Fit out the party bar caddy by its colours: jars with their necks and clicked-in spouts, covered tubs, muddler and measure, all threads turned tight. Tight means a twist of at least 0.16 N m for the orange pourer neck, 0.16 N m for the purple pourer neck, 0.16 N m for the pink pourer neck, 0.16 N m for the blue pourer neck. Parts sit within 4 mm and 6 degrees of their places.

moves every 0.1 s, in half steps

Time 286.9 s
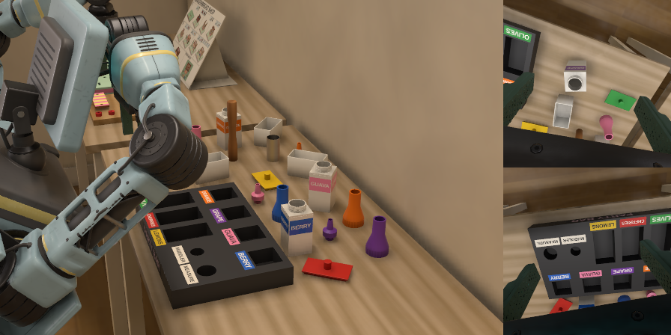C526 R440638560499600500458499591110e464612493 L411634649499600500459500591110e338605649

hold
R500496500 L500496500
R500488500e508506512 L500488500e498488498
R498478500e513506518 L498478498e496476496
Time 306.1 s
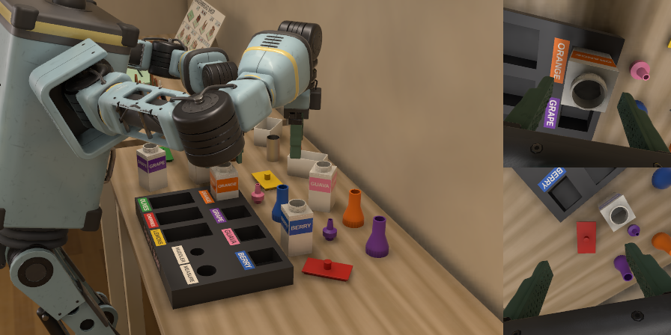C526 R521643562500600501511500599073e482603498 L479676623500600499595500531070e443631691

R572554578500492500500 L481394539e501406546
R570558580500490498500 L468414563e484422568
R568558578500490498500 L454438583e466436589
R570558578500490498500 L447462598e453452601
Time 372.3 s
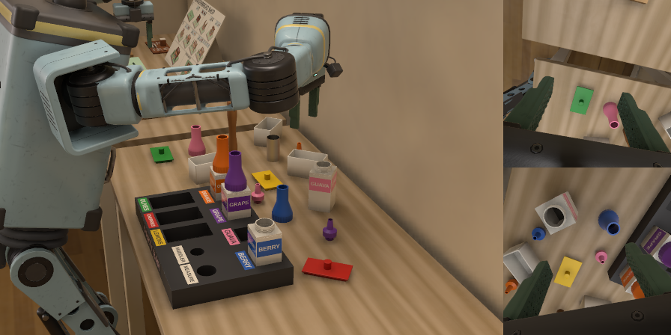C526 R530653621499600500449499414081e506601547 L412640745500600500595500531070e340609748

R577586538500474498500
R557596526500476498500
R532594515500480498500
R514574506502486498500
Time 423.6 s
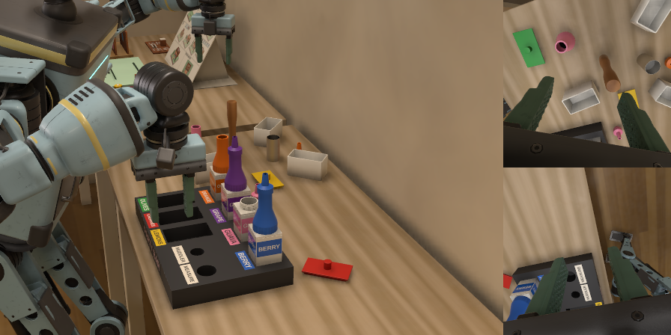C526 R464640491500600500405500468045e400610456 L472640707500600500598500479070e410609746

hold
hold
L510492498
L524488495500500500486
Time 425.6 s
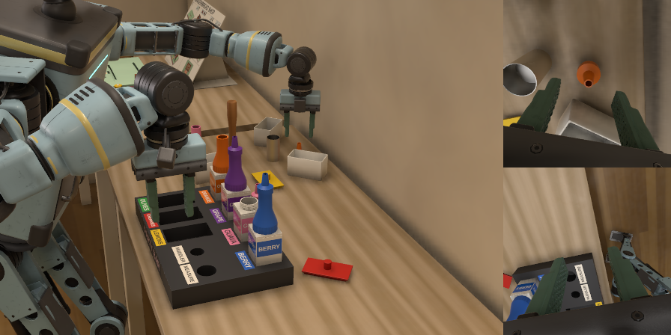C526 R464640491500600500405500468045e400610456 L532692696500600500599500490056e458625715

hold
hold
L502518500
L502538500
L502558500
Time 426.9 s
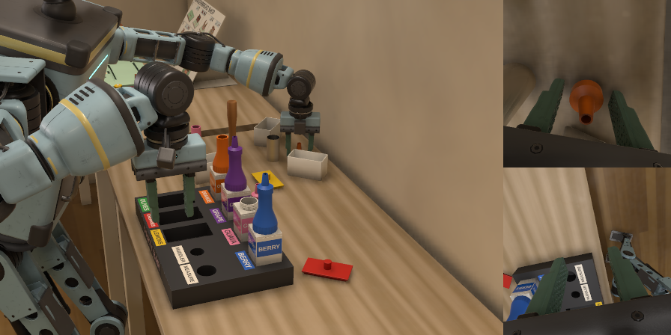C526 R464640491500600500405500468045e400610456 L532708696500600500599500490042e459633711

hold
hold
hold
hold
L500480500
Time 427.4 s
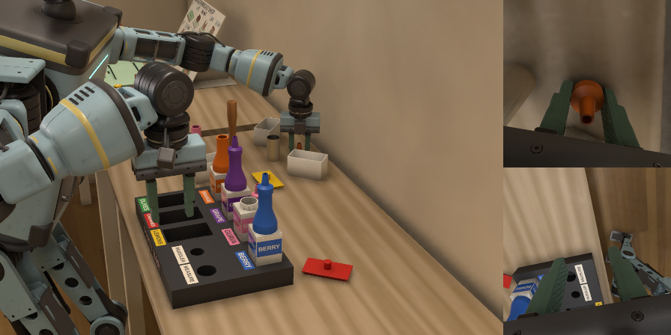C526 R464640491500600500405500468045e400610456 L532708696500600500599500490031e459633711

L500456498
L492428486e493462524
L479412471500498500500e489454530
L464414447
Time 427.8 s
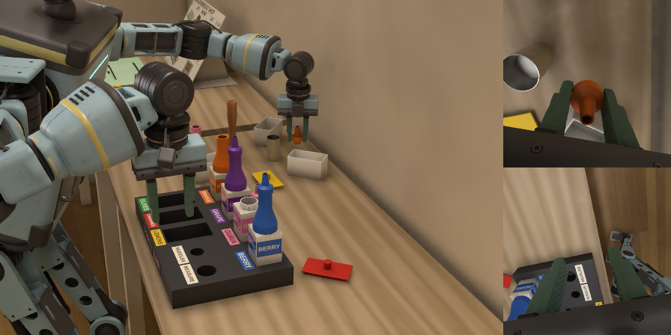C526 R464640491500600500405500468045e400610456 L529691692501600500600499491031e457626716

L450428427500498500500
L440442416
L437446410500498502500
L435450406500496502500
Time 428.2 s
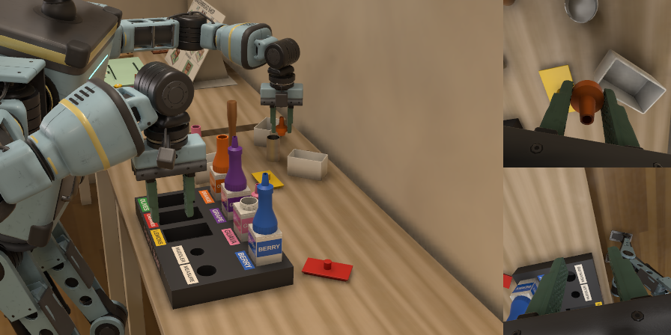C526 R464640491500600500405500468045e400610456 L516678673501600501600499492031e455621720

L437450406e510480494
L437452406498498502500e516478486
L435452408498498502500
L437448408498498500500
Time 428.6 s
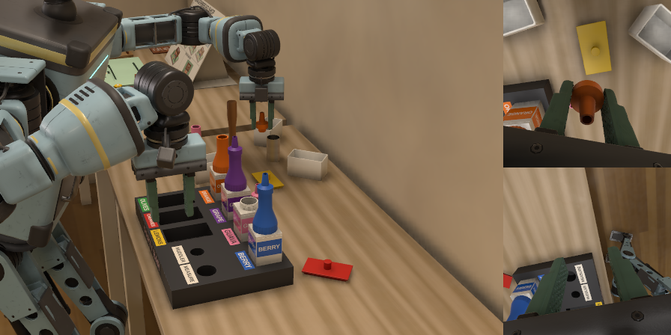C526 R464640491500600500405500468045e400610456 L504669656501600500600499494031e458617718

L435452406500498500500
L437450406500496500500
L435452408e535474447
L437456410500498502500e534472441
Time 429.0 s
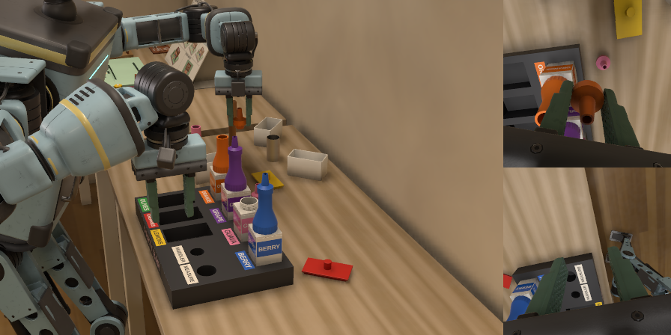C526 R464640491500600500405500468045e400610456 L488657633501600501600499496031e465613708

L442466416e532478439
L458488439
L475510465498498500500
L490512484498498500500
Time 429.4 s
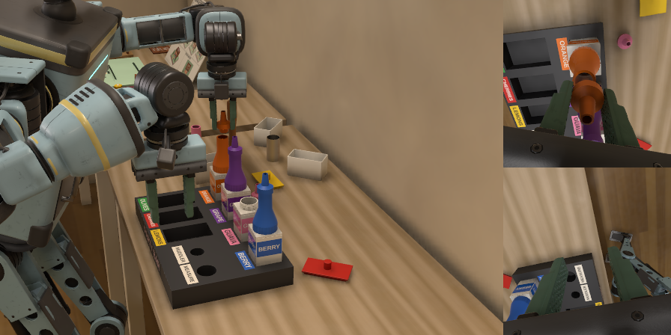C526 R464641491500600500405500468045e400610456 L480655622501600500600499497031e470611698

hold
hold
hold
L500500504
L498500508
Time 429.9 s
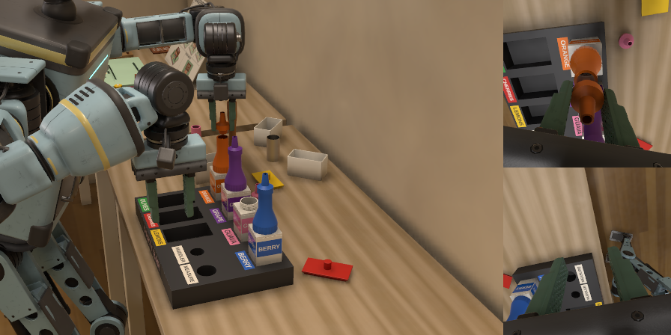C526 R464640491500600500405500468045e400610456 L480656622500600500600500497031e470611697

L496502508
L496506504
L500510500
L502512500
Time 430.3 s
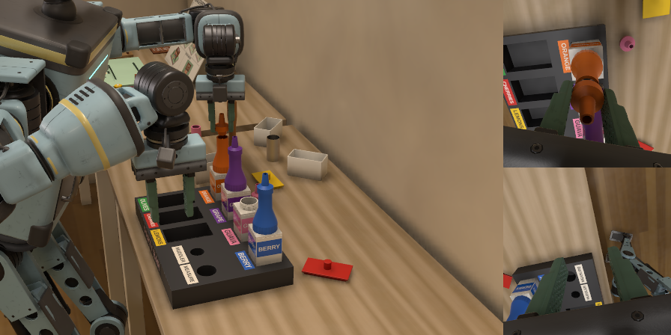C526 R464640491500600500405500468045e400610456 L479657623500600500600500497031e469612699

L500510500
L500510500
L500510500
L500510500
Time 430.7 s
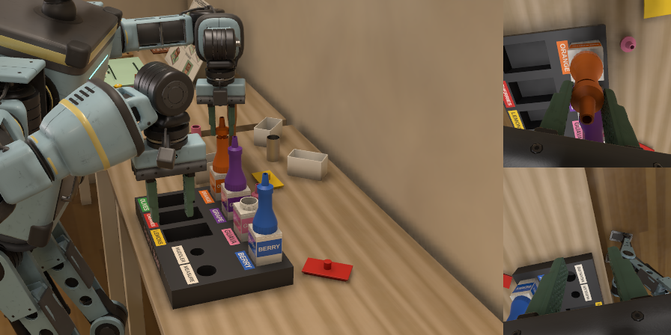C526 R464640491500600500405500468045e400610456 L479659623500600500600500497031e469613699

L500510500
L500512500
L500512500
L500510500
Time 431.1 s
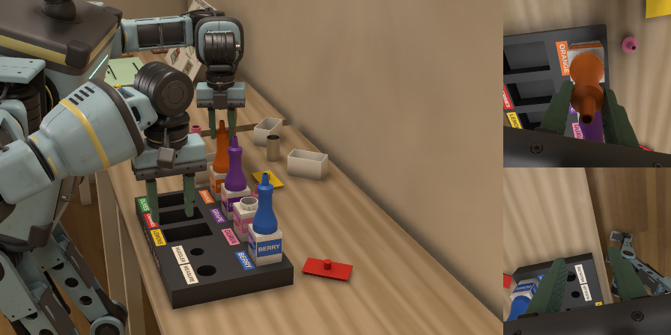C526 R464640491500600500405500468045e400610456 L479661623500600500600500497031e469614699

L500512500
L500516500
L500522500
L500526502500500502500
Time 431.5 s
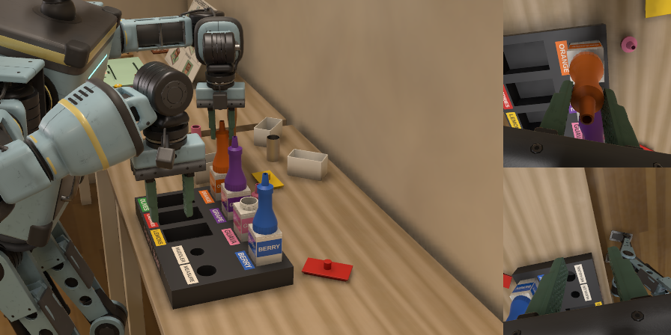C526 R464640491500600500405500468045e400610456 L479661623501600500600499497031e469615699

L500530502
L500534502
R504500500 L504502500500500500500
L502500502
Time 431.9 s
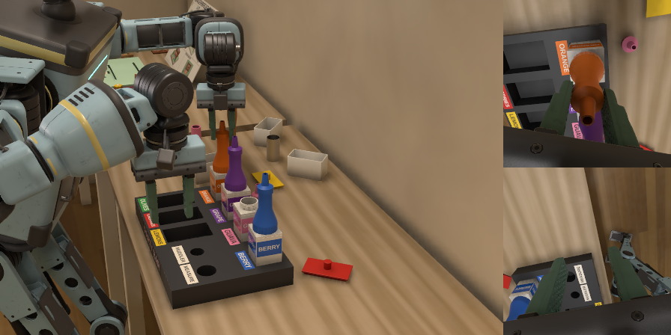C526 R464641491500600500405500468045e400611456 L479662623500600499600500497031e469615699

R502498500
hold
hold
hold
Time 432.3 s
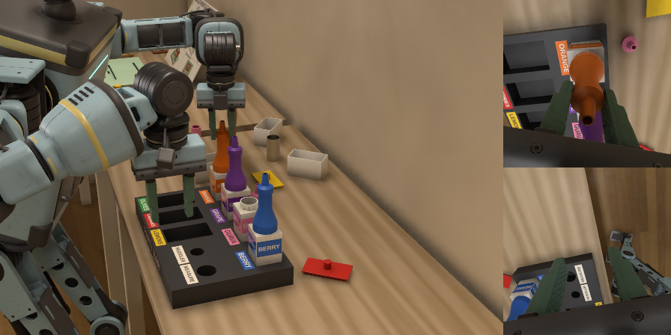C526 R464640491500600500405500468045e400610456 L479662623500600499600500497031e469615699

L500500500502500500514
hold
hold
hold
hold
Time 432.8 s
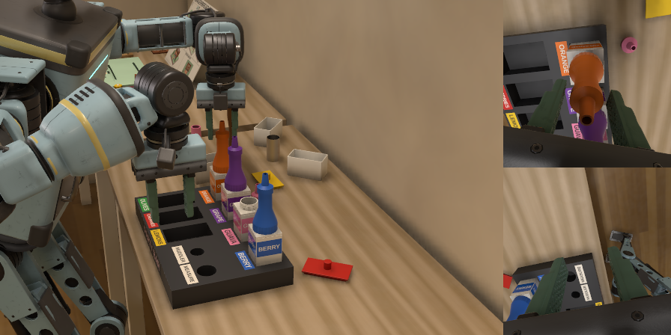C526 R464641491500600500405500468045e400610456 L479662623500600500600500497045e469615699

L500488500
L500468500500500502500
L498440508498494502500
L495414520498482500507
